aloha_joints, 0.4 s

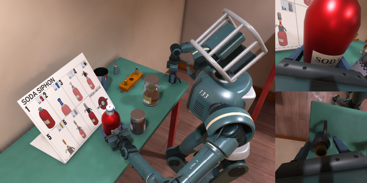R joints 96 133 -110 135 75 -82 15, 148 -472 861, 0 0 -100, 21 98 0, 76. L joints 58 33 -88 90 -139 -6 22, 531 -41 880, 45 -88 -17, -89 -46 0, 93. Torso joints 371. Base. Camera 425 846 1914, -3 -75 -66, -100 4 0
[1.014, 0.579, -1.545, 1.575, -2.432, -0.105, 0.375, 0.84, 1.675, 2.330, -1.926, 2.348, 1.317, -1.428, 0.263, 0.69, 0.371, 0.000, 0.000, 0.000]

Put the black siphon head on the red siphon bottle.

[1.017, 0.579, -1.548, 1.575, -2.431, -0.104, 0.378, 0.69, 1.675, 2.330, -1.926, 2.348, 1.317, -1.428, 0.263, 0.37, 0.371, 0.000, 0.000, 0.000]
